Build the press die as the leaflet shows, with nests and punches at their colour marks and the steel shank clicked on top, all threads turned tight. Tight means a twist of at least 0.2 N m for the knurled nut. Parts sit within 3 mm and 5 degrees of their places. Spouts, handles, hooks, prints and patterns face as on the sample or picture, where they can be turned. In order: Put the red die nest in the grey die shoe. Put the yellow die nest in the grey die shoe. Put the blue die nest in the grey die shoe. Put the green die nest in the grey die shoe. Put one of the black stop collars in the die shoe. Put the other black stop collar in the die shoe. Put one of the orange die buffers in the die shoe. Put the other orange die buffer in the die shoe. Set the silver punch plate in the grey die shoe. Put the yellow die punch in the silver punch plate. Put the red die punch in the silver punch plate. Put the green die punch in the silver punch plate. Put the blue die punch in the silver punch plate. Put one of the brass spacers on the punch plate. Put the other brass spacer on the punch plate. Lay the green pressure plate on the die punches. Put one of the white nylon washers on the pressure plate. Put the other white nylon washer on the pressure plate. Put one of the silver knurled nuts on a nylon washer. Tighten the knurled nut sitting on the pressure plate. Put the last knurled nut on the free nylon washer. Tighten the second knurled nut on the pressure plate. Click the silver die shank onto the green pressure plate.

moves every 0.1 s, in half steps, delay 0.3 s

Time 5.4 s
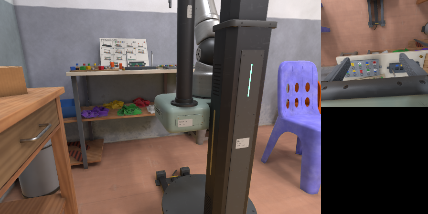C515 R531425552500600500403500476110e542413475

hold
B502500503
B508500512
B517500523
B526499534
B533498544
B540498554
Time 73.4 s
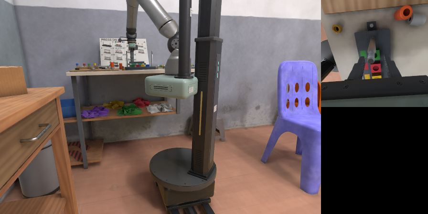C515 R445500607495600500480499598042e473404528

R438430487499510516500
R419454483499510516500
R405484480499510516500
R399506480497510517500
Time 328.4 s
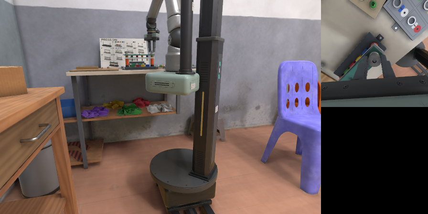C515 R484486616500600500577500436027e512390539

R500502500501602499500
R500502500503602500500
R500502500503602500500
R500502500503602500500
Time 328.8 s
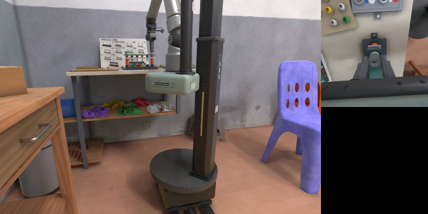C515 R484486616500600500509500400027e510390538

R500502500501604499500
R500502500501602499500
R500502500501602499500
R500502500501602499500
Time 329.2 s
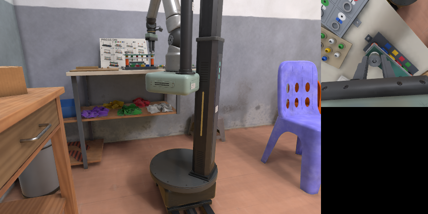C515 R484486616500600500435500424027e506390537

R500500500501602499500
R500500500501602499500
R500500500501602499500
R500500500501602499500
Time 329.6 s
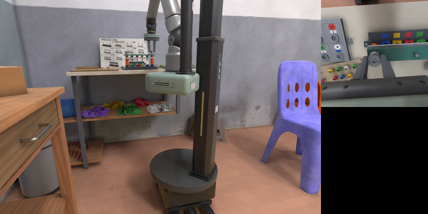C515 R484486616500600499400500493027e503390536

R500500500501602499500
R500500500501602499500
R500500500501602499500
R500500500500602500500
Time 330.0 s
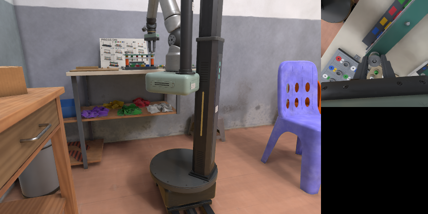C515 R484486616500600500425500566027e500391535

R500500500500602500500
R500500500501602499500
R500500500500602500500
R500500500500604500500
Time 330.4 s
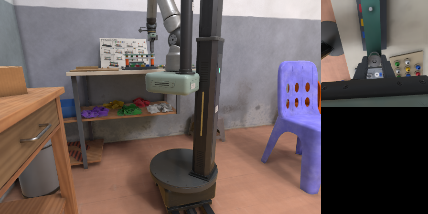C515 R484486616500600500494500600027e495392534

R500500500500602500500
R500500500500602500500
R500500500500602500500
R500500500500594500500
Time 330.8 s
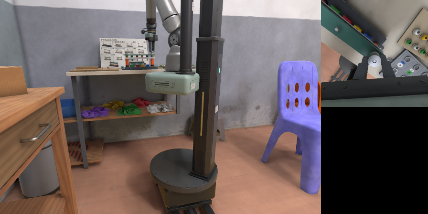C515 R484486616499600500567500574027e490393533

R500500500500558500500
R500500500500520500500
hold
hold
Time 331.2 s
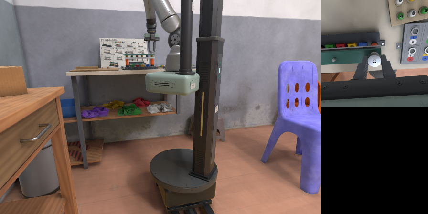C515 R484486616500600500598500519027e484396531

R500500500500500500510
hold
R500500500500492500500
R499500499500452500500
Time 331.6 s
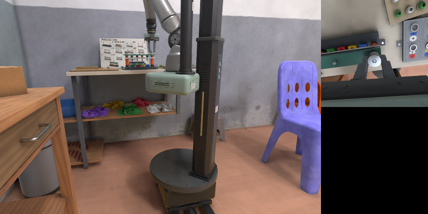C515 R484486616500600500598500517037e484396531

R500500500500412500500
R503500500500396500500
R500500500500392500500
R500500500500390500500
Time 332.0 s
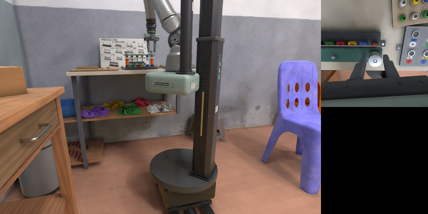C515 R484486616500600500586500551037e487394532

R500500500499392499500
R500500500499392499500
R500500500500392500500
R501500499500392500500
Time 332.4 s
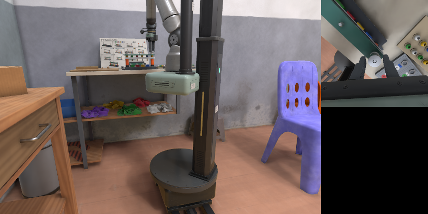C515 R484486616500600500520500598037e494392534

R500500500500392500500
R500500500499394501500
R500500500497392500500
R500500500499392499500
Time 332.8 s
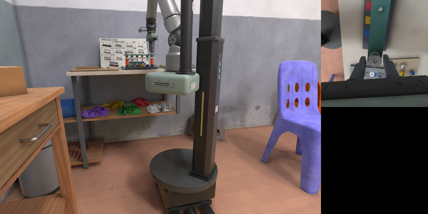C515 R484487616500600500441500580037e499391535

R500500500500392500500
R501500501500392500500
R500500500500392500500
R500500500500392500500
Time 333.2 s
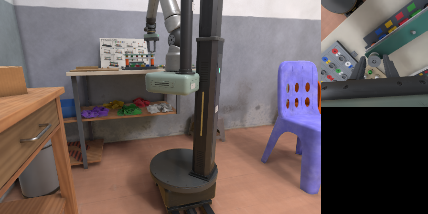C515 R484486616501600500400501510037e503390536

R500500500500392500500
R500500500499392499500
R500500500499394499500
R500500500500392500500
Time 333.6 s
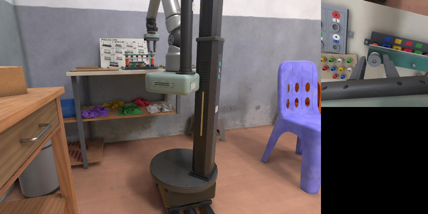C515 R484486616500600501426501432037e507390537

R500500500500392500500
R500500500500392500500
R500500500500392500500
R500500500500392500500
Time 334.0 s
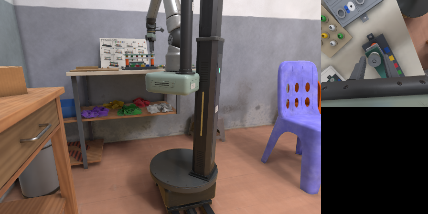C515 R484486616501600501500501400037e510389538

R500500500499392499500
R500500500499392499500
R500500500500392500500
R500500500500392500500
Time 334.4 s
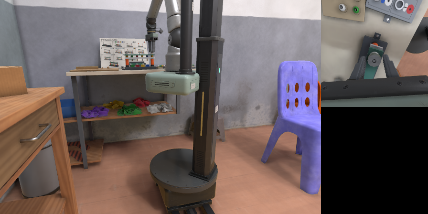C515 R484486616500600501575500433037e513389539

R500500500500400500500
R500500500499438501500
hold
R500500500500498500500
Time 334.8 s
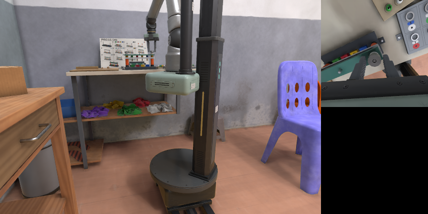C515 R484486616500600501600500508037e516390540

R500500500500500500463
hold
hold
hold
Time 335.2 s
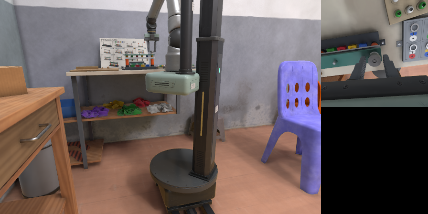C515 R484486616499600500598500518031e516390540

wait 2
R500502500500546500500
R500502500500594500500
R500502500500608500500
R500502500500608500500
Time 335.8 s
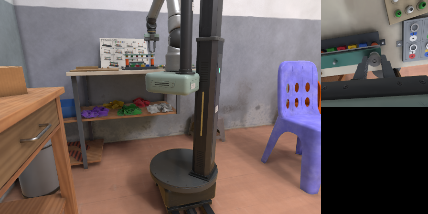C515 R484486616499600500600501503027e516390540

R500502500500608500500
R500502500500608500500
R500502500500608500500
R500502500501608499500
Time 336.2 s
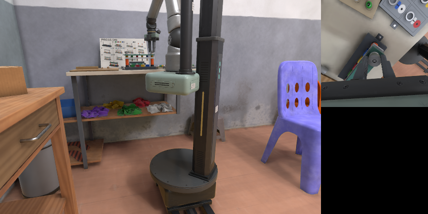C515 R484486616500600500569500428027e513389539

R500502500501608499500
R500502500500608500500
R500502500500608500500
R501502499501608499500
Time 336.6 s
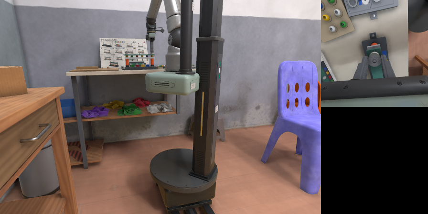C515 R484486616500600500493500400027e509390538

R501502499501608499500
R501502499501608499500
R501500499501608499500
R501500499501608499500
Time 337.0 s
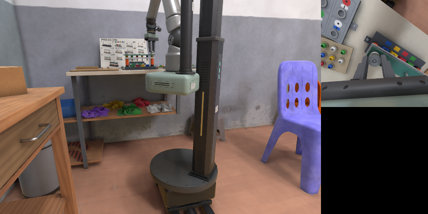C515 R484486616500600500421500439027e506390537

R501500499501608499500
R500500497501608499500
R500500497501608499500
R499500499501606499500
